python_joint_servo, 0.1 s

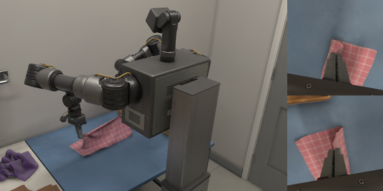R joints 95 16 -120 95 -59 13 76, 479 -131 943, -19 6 -98, -98 -5 18, 2. L joints 91 24 -119 100 -63 9 76, 455 195 921, -22 -4 -98, 98 4 -22, 2. Torso joints 838. Base. Camera -690 844 1755, 65 -63 -41, -68 -73 4
right.servo_j([1.650, 0.278, -2.098, 1.664, -1.033, 0.228, 1.331])
right.gripper.move(0.002)
left.servo_j([1.588, 0.424, -2.082, 1.738, -1.095, 0.153, 1.332])
left.gripper.move(0.002)
torso.move(0.838)
base.move(0.000, 0.000, 0.000)

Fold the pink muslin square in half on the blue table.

right.servo_j([1.601, 0.225, -2.140, 1.471, -1.015, 0.300, 1.188])
left.servo_j([1.554, 0.368, -2.116, 1.573, -1.076, 0.221, 1.258])
left.gripper.move(0.000)
